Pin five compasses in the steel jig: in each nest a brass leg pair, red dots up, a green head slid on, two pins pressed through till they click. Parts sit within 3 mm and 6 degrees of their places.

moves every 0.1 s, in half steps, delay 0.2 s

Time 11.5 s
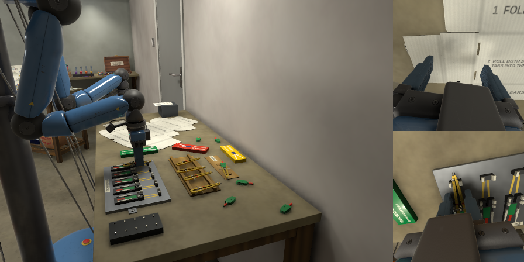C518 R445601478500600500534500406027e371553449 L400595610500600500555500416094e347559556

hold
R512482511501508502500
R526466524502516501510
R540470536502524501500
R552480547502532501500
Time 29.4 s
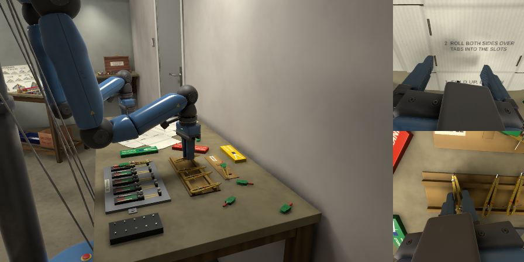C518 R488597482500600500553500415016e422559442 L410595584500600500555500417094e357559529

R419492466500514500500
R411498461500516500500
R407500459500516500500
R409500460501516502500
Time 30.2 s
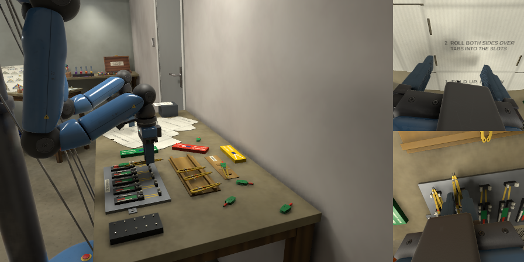C518 R455595468500600500536500407016e395557422 L410595584500600500555500417094e357559529

R486510494
hold
hold
R500508500
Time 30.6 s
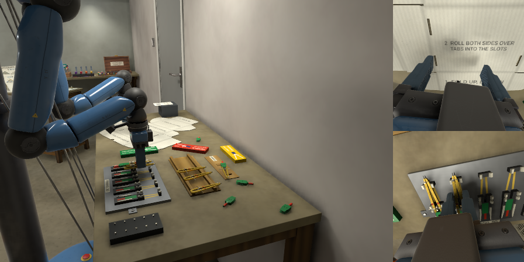C518 R449598466500600499533499406016e389554416 L410595584500600500555500417094e357559529

R500516500502502499500
R499514498
R500510500500500500511
hold
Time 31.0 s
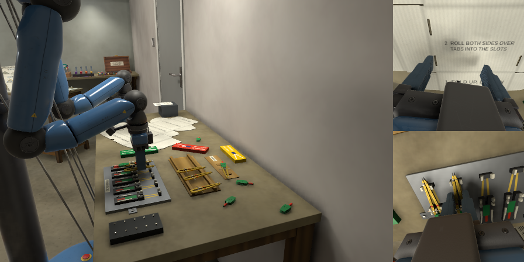C518 R449600465500600500532500405016e388554415 L410595584500600500555500417094e357559529

R500502500
hold
hold
hold
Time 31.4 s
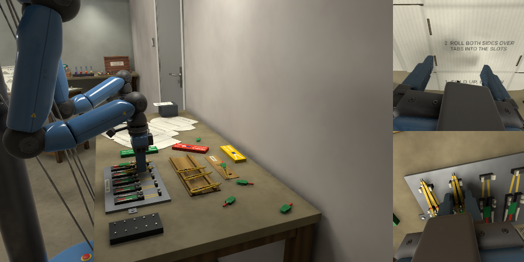C518 R449601466500600500533500405027e388554415 L410595584500600500555500417094e357559529

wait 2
R500490500
R502480499500502500503
R515476494500510500500
R531476485502520499500
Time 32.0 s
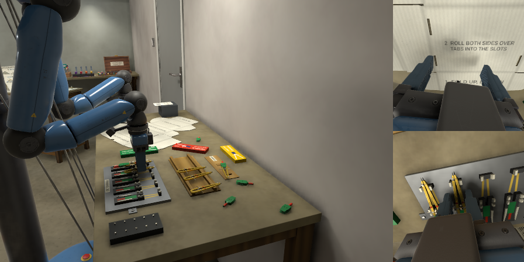C518 R449599465500600500532500405027e388554415 L410595584500600500555500417094e357559529

R547482476502534499500
R562488469501544498500
R575494463503552497500
R584496459503560497500
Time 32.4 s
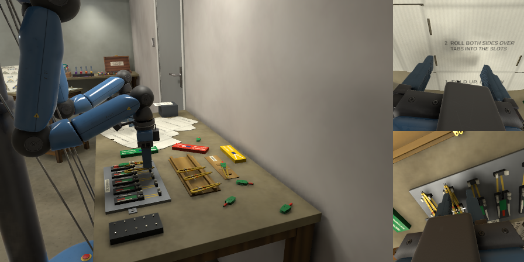C518 R459595460501600501508501400030e390556424 L410595584500600500555500417094e357559529

R589498457504564499500
R591500456504564499500
R589500455504564499500
R589500457506562498500
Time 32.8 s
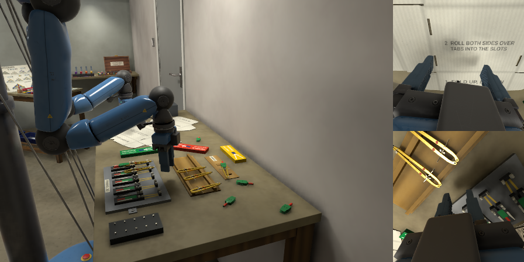C518 R476594452503600504467505406030e398558432 L410595584500600500555500417094e357559529

R589500457506562498500
R589500457506564500500
R589500457506564500500
R589500457506562500500
